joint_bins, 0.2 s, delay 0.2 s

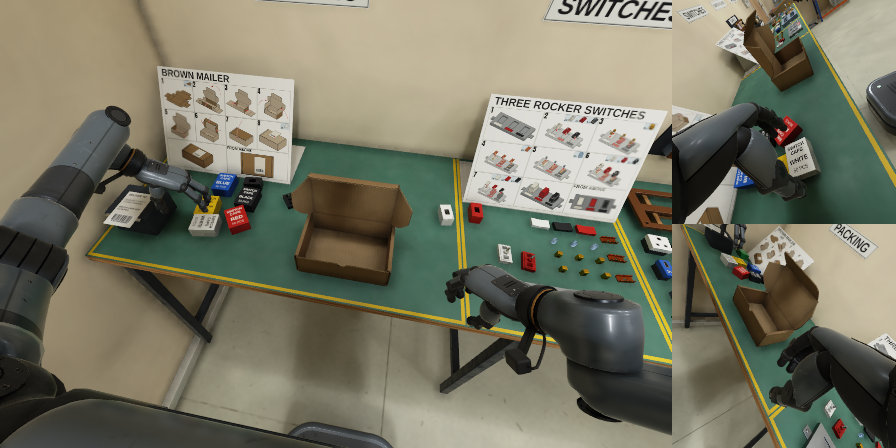R joints 37 98 -85 144 1 -27 75, 386 -177 981, 5 6 -100, 83 55 7, 33, tips 17 22 124, 26 71 124, 6 71 125, -15 72 121. L joints 33 53 -14 51 92 -86 -87, 564 480 928, 0 -1 -100, -31 95 -1, 82, tips 17 3 123, 28 -96 125, 6 -96 125, -13 -40 67. Torso joints 766. Base. Head 10 52. Camera 124 13 1513, 61 11 -79, 17 -98 0

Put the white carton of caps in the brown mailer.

128 128 128 128 128 128 128 87 128 128 128 128 128 128 128 128 128 128 128 128 105 129 137 154 129 148 111 218 128 128 128 128 128 128 128 128 128 128 128 128 128 128 128 128 128 128
